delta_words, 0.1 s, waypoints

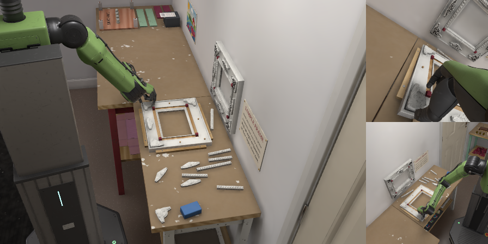R -150 1113 1492, 2 100 1, 100 -2 1, 34, tips 18 14 125, 15 82 126, 6 43 75, -10 40 66. Base. Camera 1171, 2 64 77, 100 -3 0

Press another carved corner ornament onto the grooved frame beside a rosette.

R right 0 tipaway 1 tipleft 1 open 1t552574460i508557475m498597538r493575551 B500500500
